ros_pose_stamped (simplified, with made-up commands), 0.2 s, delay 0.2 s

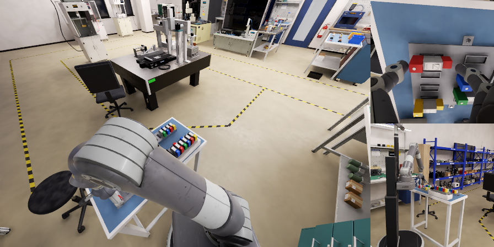R 271 497 57, 3 3 -100, 78 62 4, 93, tips 0 -59 175, 30 125 157, 0 57 178, -30 124 157. Base. Camera 20 145 808, 69 -10 -72, -14 -99 0
pose: {position: {x: 0.2706, y: 0.4970, z: 0.0566}, orientation: {x: 0.435, y: 0.900, z: 0.020, w: 0.009}}
gripper: {position: 0.0934}
thumb: {thumb_x: 0.0000, thumb_y: -0.0595, thumb_z: 0.1755}
index: {index_x: 0.0303, index_y: 0.1250, index_z: 0.1566}
middle: {middle_x: 0.0000, middle_y: 0.0572, middle_z: 0.1779}
ring: {ring_x: -0.0303, ring_y: 0.1244, ring_z: 0.1571}
base: {forward: 0.0000, left: 0.0000, turn_left: 0.000}

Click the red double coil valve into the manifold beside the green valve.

pose: {position: {x: 0.2697, y: 0.4972, z: 0.0404}, orientation: {x: 0.435, y: 0.900, z: 0.021, w: 0.009}}
gripper: {position: 0.0942}
index: {index_x: 0.0303, index_y: 0.1245, index_z: 0.1568}
middle: {middle_x: 0.0000, middle_y: 0.0576, middle_z: 0.1779}
ring: {ring_x: -0.0303, ring_y: 0.1247, ring_z: 0.1568}
